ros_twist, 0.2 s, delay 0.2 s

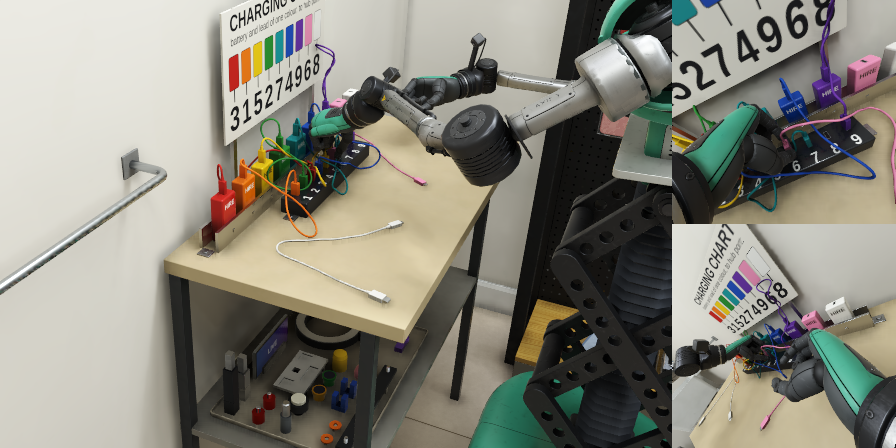R 501 -169 113, 0 98 -21, 100 0 0, 14, tips 15 26 124, 15 67 125, 7 43 74, -10 40 66, -21 39 59. L 617 15 53, 12 -27 -96, -99 0 -12, 3, tips 17 -33 124, 16 -56 125, 7 -45 62, -10 -43 56, -22 -42 51. Base. Camera 28 1398 744, 33 -80 -50, -92 -40 4

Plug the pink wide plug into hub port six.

right_twist: {linear: {x: 0.000, y: 0.000, z: 0.000}, angular: {x: 0.00, y: 0.00, z: 0.00}}
right_gripper: {position: 0.014}
right_thumb: {thumb_x: 0.000, thumb_y: 0.000, thumb_z: 0.000}
right_index: {index_x: 0.000, index_y: 0.000, index_z: 0.000}
right_middle: {middle_x: 0.000, middle_y: 0.000, middle_z: 0.000}
right_ring: {ring_x: 0.000, ring_y: 0.000, ring_z: 0.000}
right_little: {little_x: 0.000, little_y: 0.000, little_z: 0.000}
left_twist: {linear: {x: 0.002, y: -0.005, z: -0.009}, angular: {x: 0.00, y: 0.00, z: 0.00}}
left_gripper: {position: 0.000}
left_thumb: {thumb_x: 0.000, thumb_y: 0.000, thumb_z: 0.000}
left_index: {index_x: 0.000, index_y: 0.000, index_z: 0.000}
left_middle: {middle_x: 0.000, middle_y: 0.000, middle_z: 0.000}
left_ring: {ring_x: 0.000, ring_y: 0.000, ring_z: 0.000}
left_little: {little_x: 0.000, little_y: 0.000, little_z: 0.000}
cmd_vel: {linear: {x: 0.000, y: 0.000}, angular: {z: 0.00}}
